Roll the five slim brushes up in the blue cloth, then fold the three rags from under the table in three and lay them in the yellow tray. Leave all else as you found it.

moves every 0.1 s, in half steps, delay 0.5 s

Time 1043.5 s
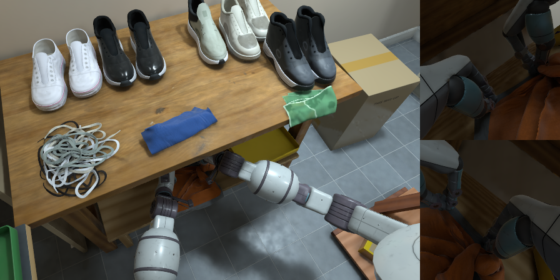C556 R492772410480595524441469574000t520552653i530563655m506561654e625743334 L460773395493583556510556418000t521446652i530434655m506437654e464733229

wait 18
L493502498
L489502497
L486502496
L486502496
L486502496
L486502496
L486502496
L486502496
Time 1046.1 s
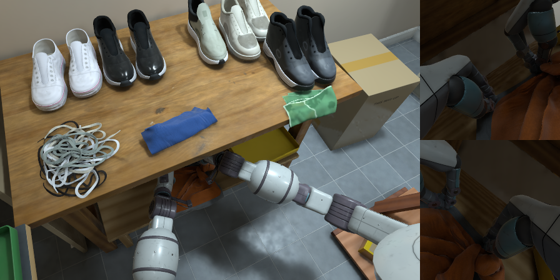C556 R492772410480595524441469574000t520552653i530564655m506561654e625743334 L459773395493583556510556418000t520446652i530434655m506437654e463732229

L486502496
L486502496
L486502496
L486502496
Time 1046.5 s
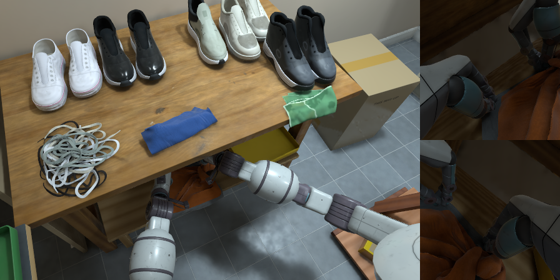C556 R492772410480595524441469574000t520552653i530564655m506561654e625743334 L456773394493583556510556418000t520446652i530434655m506437654e462731229

hold
hold
hold
R502506501499500504500 L501492502t502489496i499509496m500501499
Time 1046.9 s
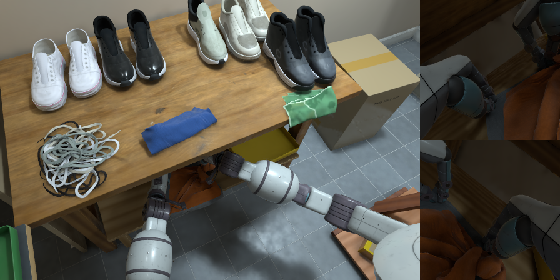C556 R492772410480595524441469574000t520552653i530564655m506561654e625743334 L453773393493583556510556418000t521446652i530434655m506437654e460729228

R504506501500500508500 L503482503t502503499i500497499m500491500
R504506501499500511500 L509472503498502501500t501519501i500488499m500478502
R502506501499500511500 L516470506496502499500t501524502i500481501m500483502
R504506501499502511500 L524476510489504499500i500483501m500486501
R504506501502502512500 L531486512483506499500t500510500
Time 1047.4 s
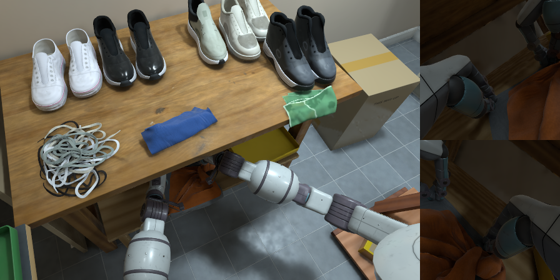C556 R492772410480595524441469574000t520552653i530563655m506561654e626744334 L452773392493583556510556418000t520446652i530434655m506437654e459728227

R504506501502500512500 L533490513480508497500m500496499e464450534
R504506501499500511500m500495498 L537494512480508497500
R502506501499500511500 L534494511479508498500
R502504501501500510500 L536494510479510498500
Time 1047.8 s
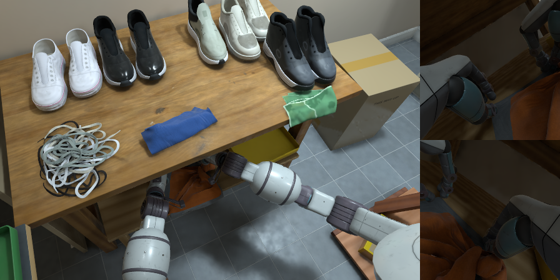C556 R493772410474593524443465574000t520553653i530564655m506561654e628745332 L454768393494584554509555417018t521461653i530424654m506420655e457726228

R502504501500500506500i499486495 L535492512479510498500
L536496514480508497500
L533502513485506498500
L531510512487504500500
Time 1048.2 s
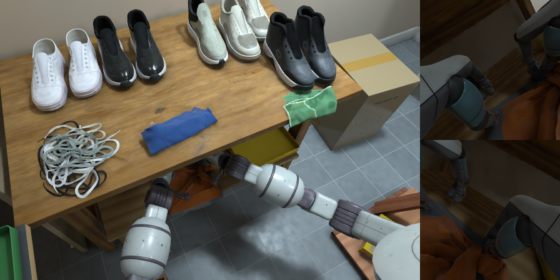C556 R493772410466591524446460574000t520553653i530564655m506561654e630748330 L461766395497590544505544410036t522470653i530414655m506414654e451718235

L524514510
L514516506
L507516502
L502512501
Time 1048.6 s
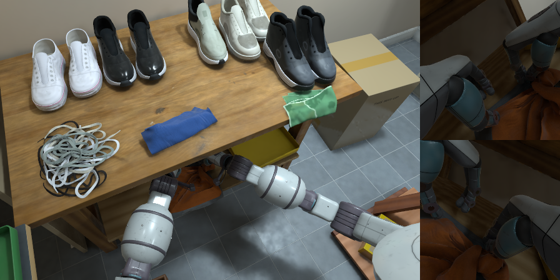C556 R493772410462589524448458574000t520552653i530563655m506560654e631749329 L469765397500595530500530405036t522470653i530414655m506414654e449711243

L501512502
L500512500
L500512500
L498510501
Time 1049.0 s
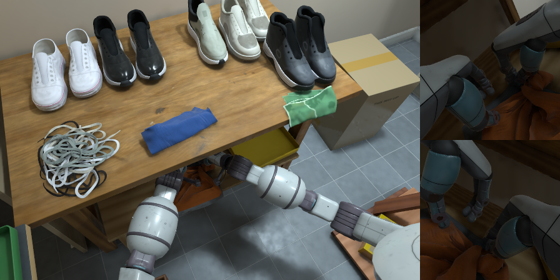C556 R493772410462589524448458574000t520552653i530563655m506560654e631749329 L474768398500597524498524403036t522470653i530414655m506414654e451712248

hold
L500502500
hold
hold
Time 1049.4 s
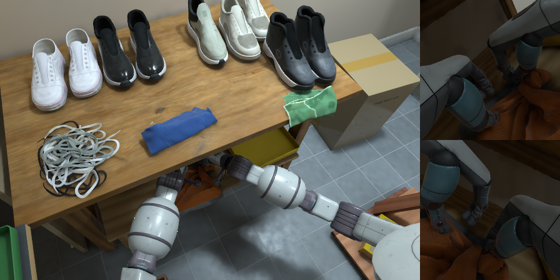C556 R493772410462589524448458574000t520552653i530563655m506560654e631749329 L474770398500597524498524403036t522470653i530414655m506414654e452713248

hold
hold
L500504500
hold
hold
Lt500500501
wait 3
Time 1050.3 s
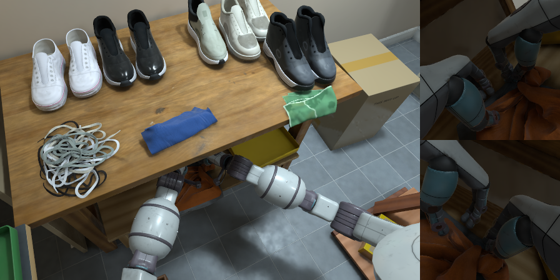C556 R493772410462589524448458574000t520552653i530562655m506560654e631749329 L474771398500597524498524403035t521470654i530414655m506414654e452714248

hold
hold
hold
Lt499501500
hold
hold
Lt500501499
hold
hold
Lt500501500
hold
hold
Lt500501501
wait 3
Lt500502500
hold
L498504501498500499500t500497500i500504500m500503500
L498504501492500500500t500496500i500506500m500504500
L501506502487500500500t500496500i500506500m500504500e496482522
L501506502485502500500t500496500i500506500m500504500
L499504498485502500500t500496500i500506500m500504500
Rt503516494 L499504496490500501500t500496500i500506500m500504500
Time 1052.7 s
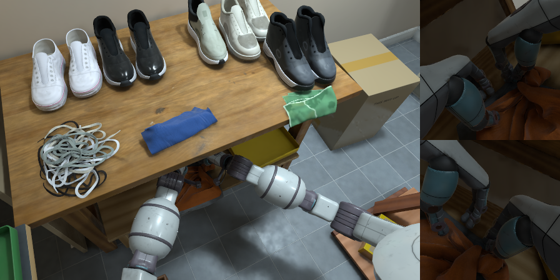C556 R493772410462589524448458574000t520552653i530562655m506560654e631749329 L474771398500597524498524403036t521470653i530414655m506414654e452714248

L501504496494500500500t500497500i500506499m500505500
L501502496t500497500i500506499m500504500
L500502494t500497500i500506500m500505500
L500502494t500497500m500505500
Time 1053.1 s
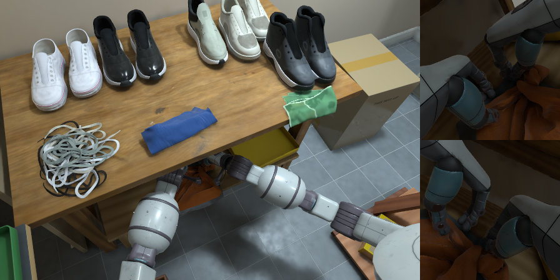C556 R493772410462589524448458574000t520552653i530562655m506560654e631749328 L474772398500599514497514401022t521464653i530423655m506420654e451710253

L500502494t500497500i500505500m500505500
L498502494t500497500i500506500m500505500
L498502494t500497500i500506500m500505500
L500502494t500497500i500506499m500505500
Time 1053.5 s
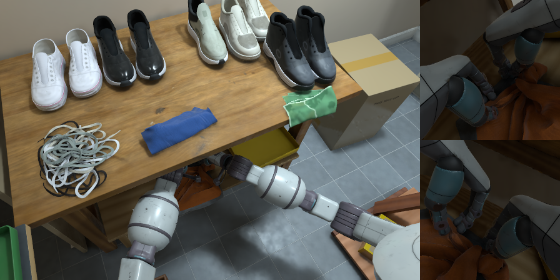C556 R493772410462589524448458574000t520552653i530562655m506560654e631749328 L474772397500599511497511401012t522460653i530430654m506425654e451709253

L500502494t500497501m500505500
Lt500496500m500505500
Lt500494500m500505500
Lt500490497i499509497m500503498
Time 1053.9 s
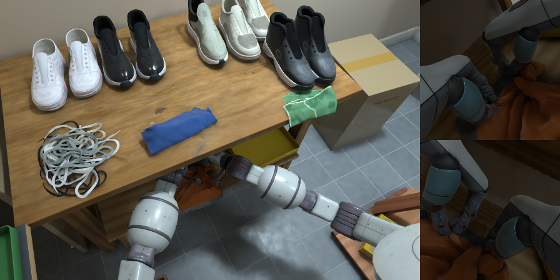C556 R493772410462589524448458574000t520552653i530562655m506560654e631749328 L474772395500599511497511401003t522456653i530435655m506431654e451709252

Lt501481493i498515494m500505496
Lt503471488i498521491m501508495
hold
Lt503472489
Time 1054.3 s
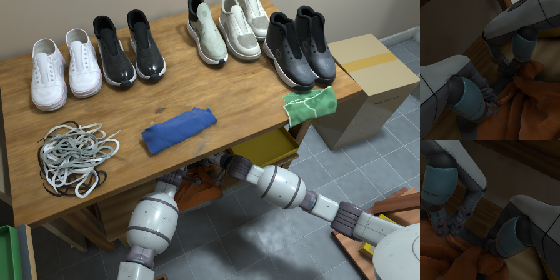C556 R493772410462589524448458574000t520552653i530562655m506560654e631749328 L474772395500599511497511401000t522455654i531436655m506437655e450709251

hold
hold
hold
hold
hold
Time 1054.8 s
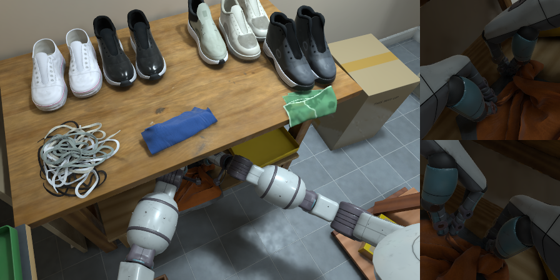C556 R493772410462589524448458574000t520552653i530562655m506560654e631749328 L474772394500599511497511401000t522453653i530436655m506439653e450709251

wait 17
L496500499502498501500
L491496497506498500500
L488494495510498499500
L491494497510498499500
L491496497510498499500
L489494497511498501500
L489496497509498502500
L491494497508498500500
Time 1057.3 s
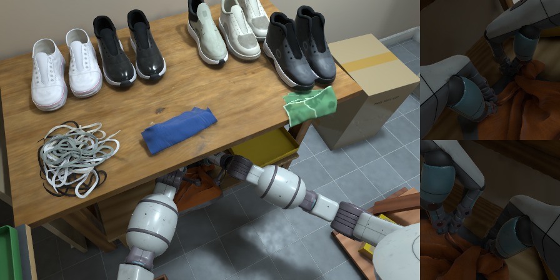C556 R493772410462589524448458574000t520552653i530562655m506560654e631749328 L473772394500599514498514401000t522453654i530436655m506439653e450710250

L491492497510498499500
L491494497510498499500
hold
L496500501502500501500
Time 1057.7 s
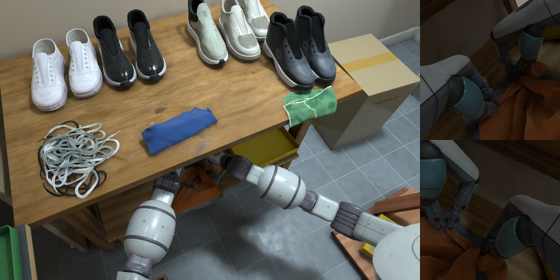C556 R493772410462589524448458574000t520552653i530562655m506560654e631749328 L471770394500598522500522402000t522453654i530436655m506439653e449711244

hold
hold
hold
hold
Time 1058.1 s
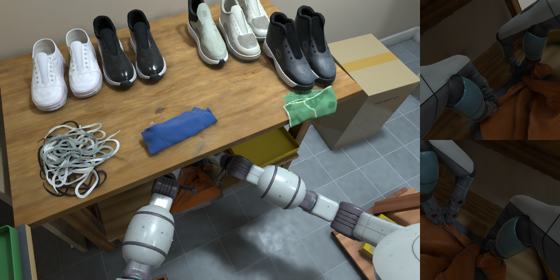C556 R493772410462589524448458574000t520552653i530562655m506560654e631749328 L469769393500596527501527404000t522453654i530436655m506439653e449712241

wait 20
R500506500 L498500499500498500500
R500508500 L493500496502498499500
L491502497504496499500
L491504497
L493504498502498501500
L491500497502496501500
L491500497504496501500
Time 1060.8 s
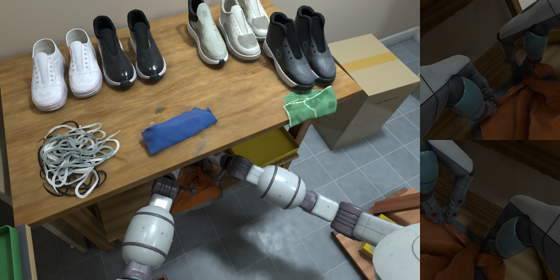C556 R493772410462589524448458574000t520552653i530562655m506560654e631749328 L469769393499596528501528404000t522453654i530436655m506439653e449712241

L491500497
L491502497502498501500
L491502498502496499500
L493502498504496499500
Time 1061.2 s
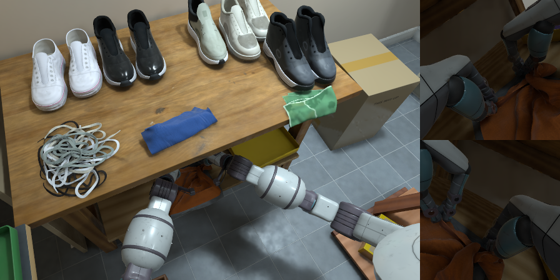C556 R493772410462589524448458574000t519552653i530562655m506560654e631749328 L467769393499595530503530405000t522453654i530436655m506439653e449713239

L491500498
L495502497502498501500
hold
hold
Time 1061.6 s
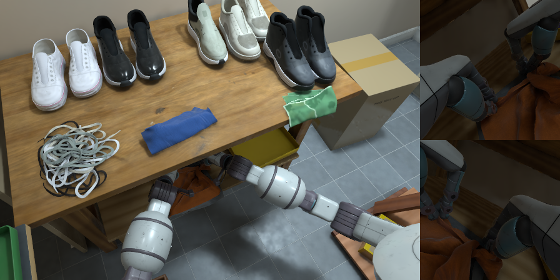C556 R493772410462589524448458574000t519552653i530562655m506560654e631749328 L465769392498595532505532406000t522453654i530436655m506439653e450714237

hold
L494500500
L489500499
L487502498502498499500
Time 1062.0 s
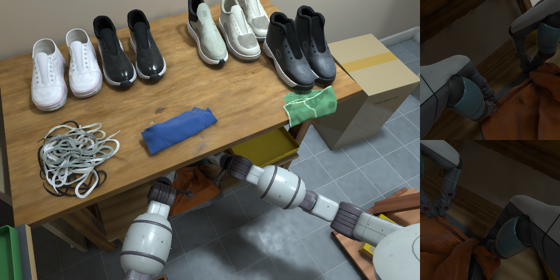C556 R493772410462589524448458574000t519552653i530562655m506560654e631749328 L463769392497594534508534406000t522453654i530436655m506439653e450716235

L489502497
L488502495502498499500
L489500497
L489502497
